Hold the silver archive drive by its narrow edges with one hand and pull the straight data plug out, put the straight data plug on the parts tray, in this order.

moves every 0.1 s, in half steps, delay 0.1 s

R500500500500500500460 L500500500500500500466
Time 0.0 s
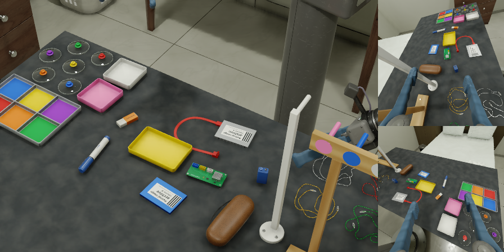C545 R457731600488567427401490507124e472714727 L566754487425565514549539578124e685723522

R506506493502498499460 L499502503498502501500
R517514483504494500460 L497504508496508501500
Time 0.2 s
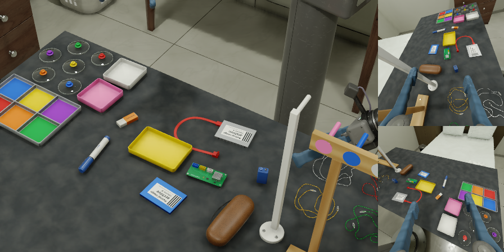C545 R457731600488567427401490507123e472714727 L566754487425565514549539578124e685723522

R528524472506490500460e480476480 L493508511492512501500
R537530467506486500460e477514462 L491510516490516502500
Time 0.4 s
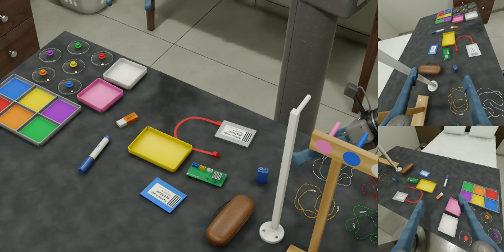C545 R459732599489568427401489505084e471712727 L566754488425565515551540576113e685724522

R541534461508486499460e474550443 L490510519488520502500
R550538456509484501460e475560433 L489512521486522503500
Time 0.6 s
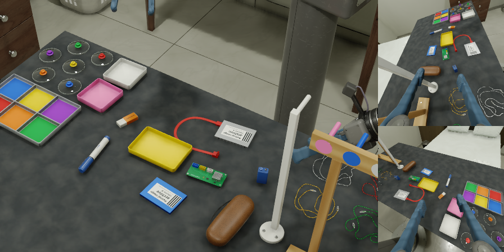C545 R462735596492570429401490501084e469711724 L565755490426565517554543572090e684725522

R565546446513480500460e470560415 L486516525482528504500
R583558437515474501472 L484520532478534504500
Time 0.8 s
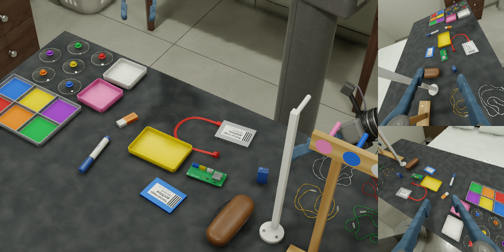C545 R466738592495572430401489496046e467716718 L564756491427565519558546567090e683726522

R597564434517472500500 L481522535476538505500
R606566434517470500500 L482522537474540504500
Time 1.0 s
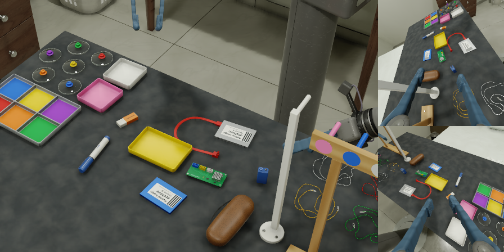C545 R473744587501575434401490488035e464722710 L563758494428566522564551557090e681729522

R612562441517472500500 L482522537474540505500
R614562446517472500500 L482522537474540505500
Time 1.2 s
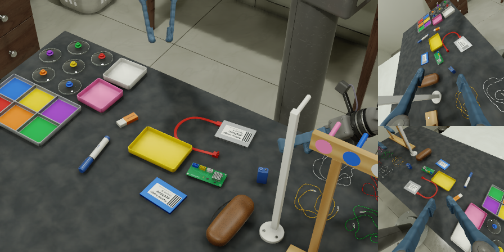C545 R483749581506578438403491479030e462727700 L561760497430567526570556544090e679731522

R619560453517472500500 L480524538476540505500
R620558461517472500500 L480522538474540504500
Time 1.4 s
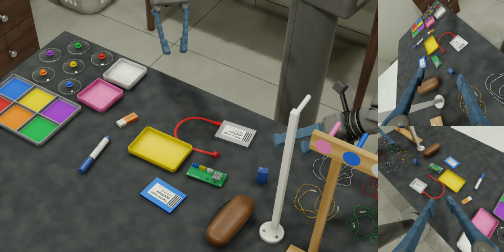C545 R493755576511581443405492470030e461731690 L560762501432568529573560531090e676733521

R621558463517472500500 L480522538474540504500
R621558463517472500500 L482522537474540505500
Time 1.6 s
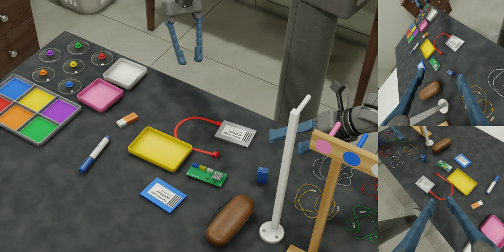C545 R503760573516584448408494462030e461734680 L558764504435569531576563517090e673736521

R615558459517472500500e525532384 L482522537474540505500e466528500
R606554458515472501500e530528388 L480524538476540505500
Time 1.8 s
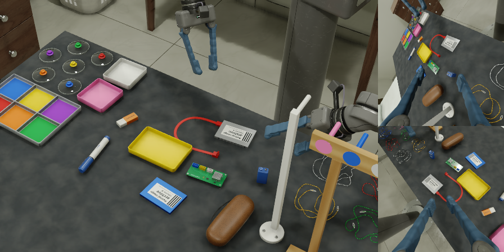C545 R513765570520587454411496454030e462737670 L556766507438571534576565503090e671737521

R582544463513478500500 L480524538474540505500
R558532472509484501500 L480522538474540505500
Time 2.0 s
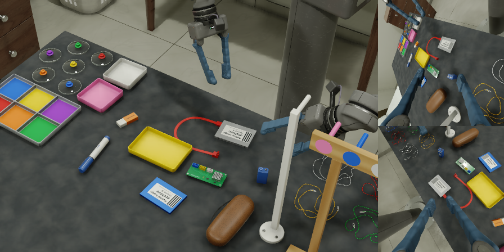C545 R524771565524589461416499445030e466740656 L554769511442573536574566485090e666741521

R530518484 L482522537474540505500
L482522537474540504500
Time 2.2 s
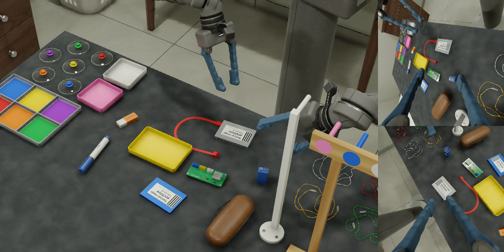C545 R527773563525590464418500443030e467741653 L553770514444574537571566474090e664742521

L481524535474538504500
L481522535474538504500
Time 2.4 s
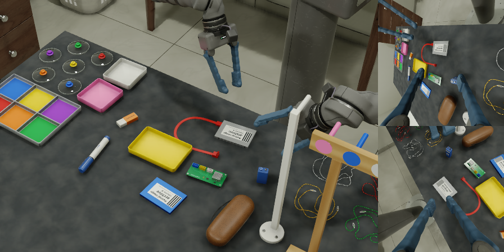C545 R528773563525590464418500443030e467741651 L551772517448577537566564461090e661744520

L481524535474540505500
L482524537476540505500e461522504
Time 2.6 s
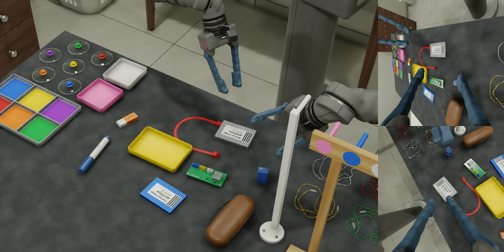C545 R528773563525590464418500443030e467741651 L549775520452580537558560446090e657746520

L480524538474540505500e459524505
L481522535474540504500e459522505
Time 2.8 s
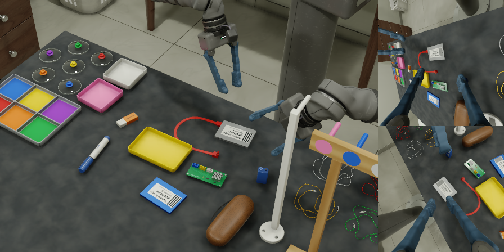C545 R528773563525590464418500443030e467741651 L548776523454581537552558437090e655747520

L481522535474540504500
L481522535474540504500
